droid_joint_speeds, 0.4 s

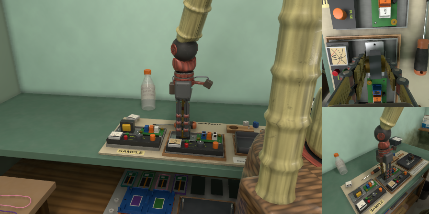R joints -14 28 40 86 0 27 -54, 569 135 942, -1 0 -100, 93 -37 0, 39. Torso joints 395. Base. Camera -277 392 1375, 91 -19 -37, -21 -98 -1

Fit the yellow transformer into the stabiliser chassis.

[0.01, -0.02, 0.00, 0.01, 0.02, 0.01, -0.04, 0.78, 0.000, 0.000, 0.000, 0.000]
